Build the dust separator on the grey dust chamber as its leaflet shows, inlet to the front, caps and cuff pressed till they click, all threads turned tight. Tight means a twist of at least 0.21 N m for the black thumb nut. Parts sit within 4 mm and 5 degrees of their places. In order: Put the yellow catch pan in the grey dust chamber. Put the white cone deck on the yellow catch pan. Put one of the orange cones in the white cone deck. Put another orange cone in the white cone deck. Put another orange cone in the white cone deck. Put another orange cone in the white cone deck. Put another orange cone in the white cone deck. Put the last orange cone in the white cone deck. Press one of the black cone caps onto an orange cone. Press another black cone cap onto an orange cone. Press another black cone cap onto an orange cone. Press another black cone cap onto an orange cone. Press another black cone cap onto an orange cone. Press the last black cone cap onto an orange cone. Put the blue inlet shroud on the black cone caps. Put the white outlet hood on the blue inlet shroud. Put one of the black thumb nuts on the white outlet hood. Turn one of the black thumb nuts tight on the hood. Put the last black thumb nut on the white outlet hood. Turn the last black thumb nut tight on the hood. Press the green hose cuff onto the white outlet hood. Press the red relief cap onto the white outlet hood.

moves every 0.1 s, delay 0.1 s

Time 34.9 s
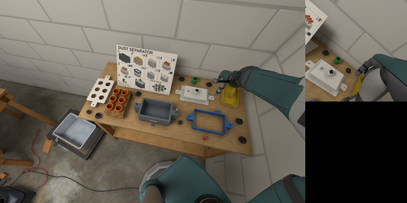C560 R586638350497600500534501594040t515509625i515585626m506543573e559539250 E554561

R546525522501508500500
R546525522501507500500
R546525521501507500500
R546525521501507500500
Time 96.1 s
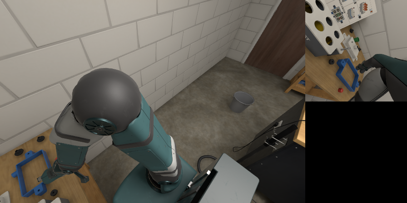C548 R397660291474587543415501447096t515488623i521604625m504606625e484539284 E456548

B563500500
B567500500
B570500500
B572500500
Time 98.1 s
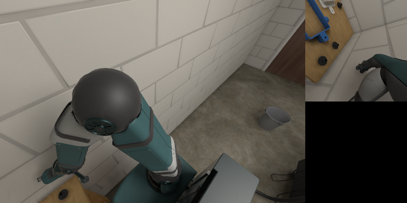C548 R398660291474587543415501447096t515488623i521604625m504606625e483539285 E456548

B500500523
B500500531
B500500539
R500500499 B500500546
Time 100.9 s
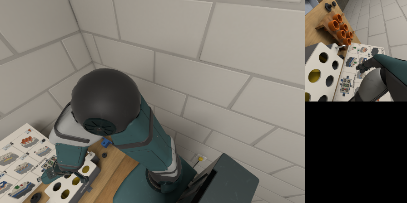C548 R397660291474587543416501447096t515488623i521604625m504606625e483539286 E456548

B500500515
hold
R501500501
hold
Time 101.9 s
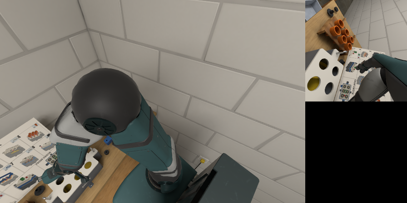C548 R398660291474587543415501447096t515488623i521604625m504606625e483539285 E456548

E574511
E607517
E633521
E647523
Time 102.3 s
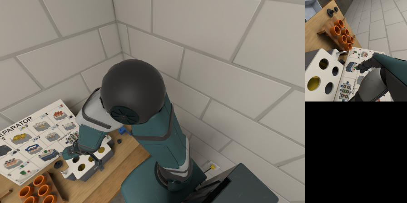C550 R414660314485587548405501468096t515488623i521604625m504606625e495539288 E470550

E649523
E637521
E613518
E579513
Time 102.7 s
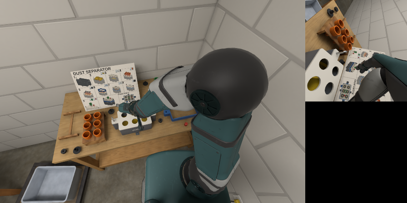C555 R476658349515587548404501528096t515488623i521604625m504606625e528537281 E505556

hold
hold
hold
hold
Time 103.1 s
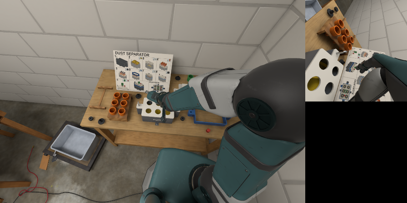C558 R507658351527587542415501553096t515488623i521604625m504606625e539536273 E520558

hold
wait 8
R495492502500499500500t500506501i500497500m500496500
R489484504500498500500t500516501i500488500m500487500
R479484508498498501500i500489500
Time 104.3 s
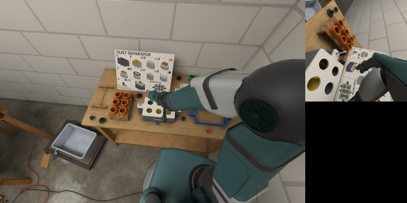C558 R507657352527587542415501553096t515489623i521603625m504606625e539536271 E521558

R471491513496499503500t500512500i500492499m500488500
R464498518492503505500t500505500m500495500
R460503519489507508500i500496500m500495500
R456506519489509509500
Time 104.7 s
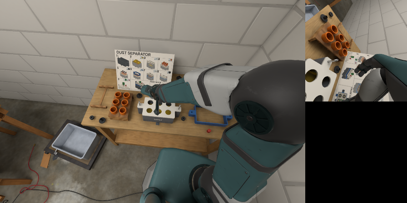C558 R496652357524590537415501553071t515505624i521592625m504591625e537537273 E521558

R453510520490508508500
R450513521491507507500
R450514521492507507500m500499500
R451514520493508508500
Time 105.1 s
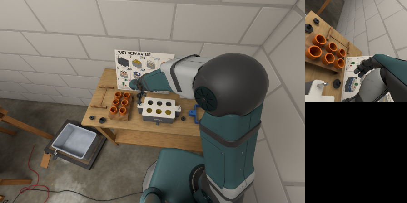C558 R477657365517597520422501562068t515506624i521588625m504589625e527544285 E521558

R452515520494508508500
R453517520494509508500
R453519520493510508500
R456522519494510508500
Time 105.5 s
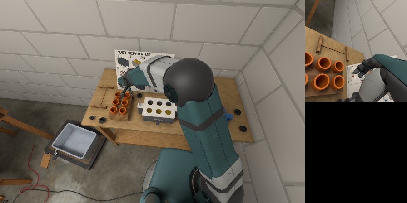C558 R457663373509599507430501571067t515506624i521588625m504588625e516555295 E521558

R460525517496508507500
R468528513
R477530509500500502500
R487527505
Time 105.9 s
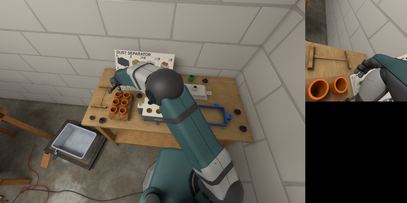C558 R441673380501600499438501578067t515506624i521588625m504588625e506570303 E521558

R495521502
R500511500
hold
hold
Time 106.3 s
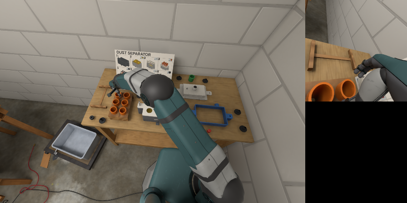C558 R437682382500600500437501578067t515506624i521588625m504588625e503577306 E521558

hold
R500507499t500505500i500495500m500495500
R500515499
R500517499i500495500m500495500
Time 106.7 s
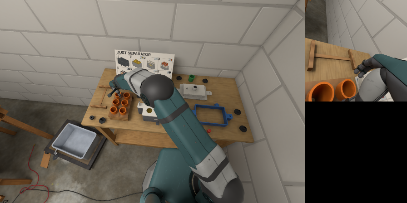C558 R437683381500600500437500578066t515506624i521587625m504587625e503578306 E521558

R500514500i500499500m500499500
R500508500t500506500i500496500m500498500
Rt500502500i500498500m500499500
Rt500507500i500494500m500497500
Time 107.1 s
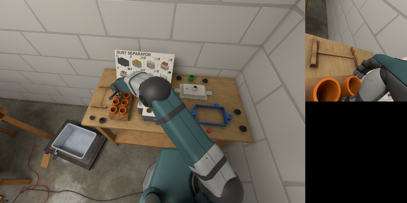C558 R437689381500600500437500578056t515511624i521583625m504583625e502581308 E521558

Rt500504500i500495500m500495500
Ri500495500
Rt500504500i500495500m500495500
Rt500504500i500495500m500495500
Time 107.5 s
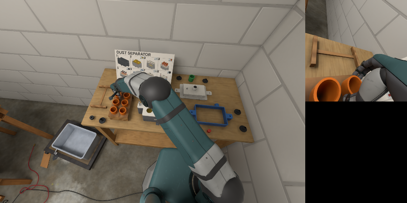C558 R437689381500600500437500578046t515517624i521577625m504578625e502581308 E521558

Rt500504500i500495500m500495500
Rt500499500i500501500m500495500
Rt500505499i500497499m500499499
Rt501511498i500494499m500499499
R501499500t501517497i500490498m500498499
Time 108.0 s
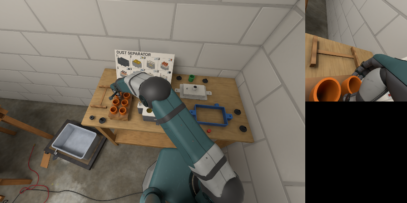C558 R437689381500600500437500578042t515517625i521574625m504574625e502581308 E521558

R500493500t501515497m500496499
R500487500i499490498m500494499
R500489499
hold
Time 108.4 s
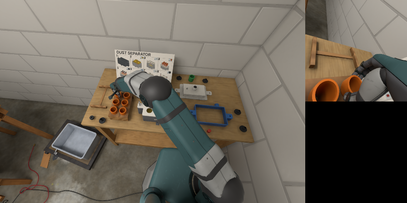C558 R437686381500600500437500578039t515520624i522573625m504575625e502580307 E521558

hold
hold
R500490500
R501478501
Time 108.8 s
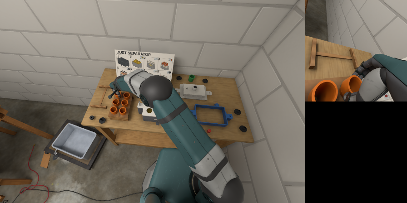C558 R437685381500600500437500578039t515520624i521573625m504574625e502579307 E521558

R501464500
R504455499
R510451495500501500500
R519451492500502500500
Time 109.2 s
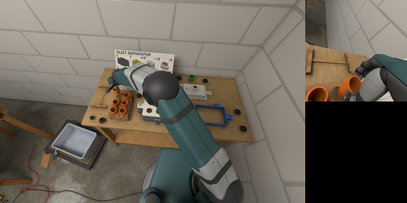C558 R438670381500600500437500578039t515520624i521573625m504574625e505571303 E521558

R530458487500503500500
R539466484500503500500
R546475482499504499500
R549482480499505499500
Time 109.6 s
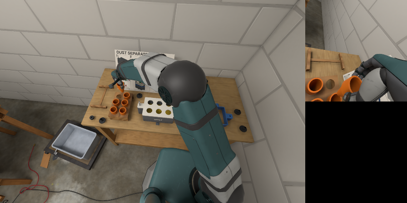C558 R451653375499600501441499580038t516520624i521572625m504574625e515556295 E521558

R551490479499506500500
R553494479500506500500
R553498479499506499500
R553500479499507499500t500514498
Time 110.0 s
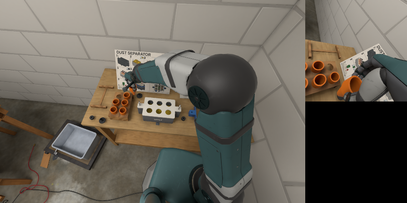C558 R472649366499600501448499585038t516520624i521572625m504574625e526544285 E521558

R553502480499508499500
R554503480500508499500
R554504479500508499500
R554506479499509499500
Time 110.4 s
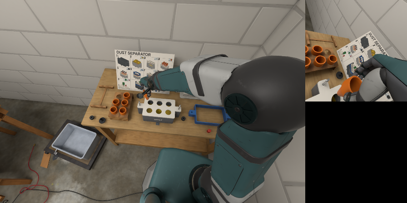C558 R493650357499600501457499590038t515520624i521572625m504574625e536538276 E521558

R554510480499510499500
R553515481500510499500
R549522482500510499500
R543530484499510500500
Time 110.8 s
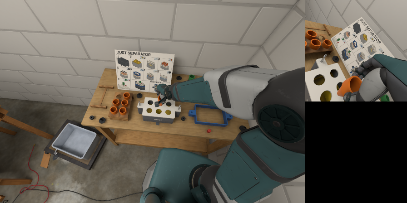C558 R514655349500600501470499595038t515520624i521572625m504574625e543535268 E521558

R530536490499507499500
R516539496500503499500
R507539499
R503536500
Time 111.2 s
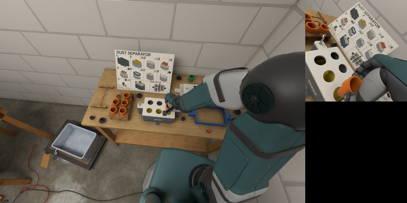C558 R524669345500600500478500597038t515520624i521572625m504574625e543537277 E521558

R502528500
R501521500t500511498i500493499m500496499
R501511500t500504500i500498500m500499500
Rt500499500i500501500m500501500
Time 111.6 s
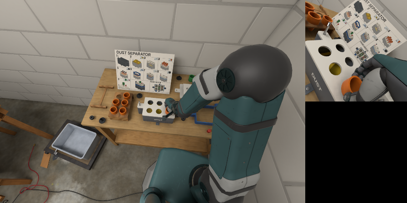C558 R524680345500600500478500597038t515520624i521572625m504574625e541544290 E521558

Rt500497500i500503500m500503500
Rt500495500i500505500m500505500
Rt500493500i500507500m500507500
Rt500496500m500503500
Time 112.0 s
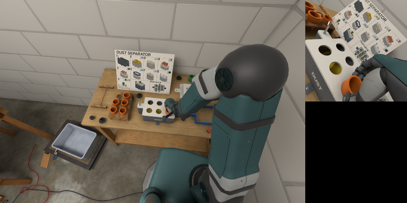C558 R524681345500600500478500597046t515516625i521576625m504578625e540544291 E521558

R500500500
Ri500501500
hold
hold
R500490500t500493500i500507500m500507500
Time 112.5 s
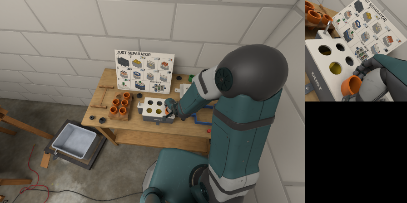C558 R524681345500600500478500597052t515513625i521580625m504580625e540544291 E521558

R497480500
R486474502500497500500
R473474506500493500500m500503500
R460479510500490500500
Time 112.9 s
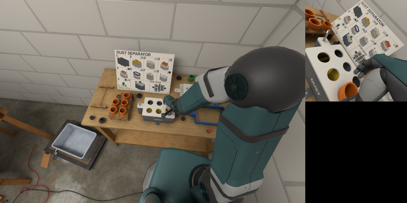C558 R520673346500600500475500597065t515507625i521587625m504587625e541541284 E521558

R451486512500489500500
R447492512500489500500
R445496512500489500500
R445499511500490500500
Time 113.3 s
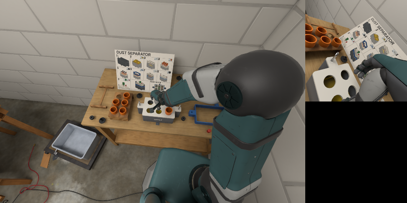C558 R502667351500600500460500592066t515506625i521587625m504588625e536540281 E521558

R444500511500490501500
R444501511500491501500
R444502511500491501500
R445503511500492501500
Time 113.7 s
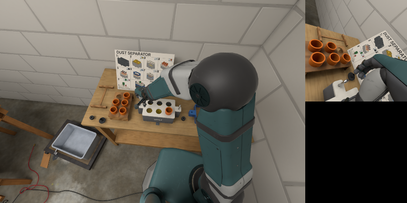C558 R479667356500600500447500585066t515506625i521587625m504588625e527545286 E521558

R446503511500492501500
R446505511500493501500
R446507511500493501500
R447510511501494501500
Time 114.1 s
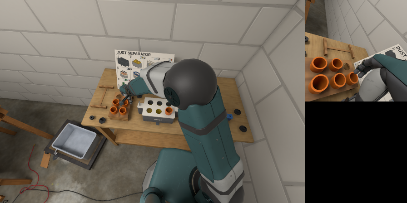C558 R457669361500600500439501579066t515506625i521587625m504588625e517552291 E521558

R449514511501494501500
R458520509500496501500
R469525506500497501500
R483524503
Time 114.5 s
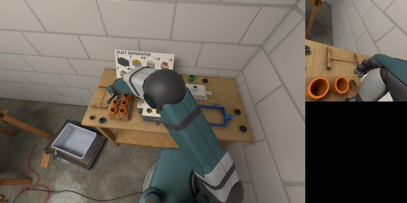C558 R439675365500600499433501574066t515506625i521587625m504588625e506563297 E521558

R494520501
R500511500
hold
hold
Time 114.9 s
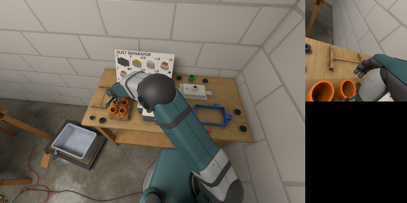C558 R436682366500600500432500574066t515506625i521587625m504588625e502570300 E521558

R500500500
R500502500t500505500i500495500m500495500
R500508500
R500515500m500495500
R501517500m500499500
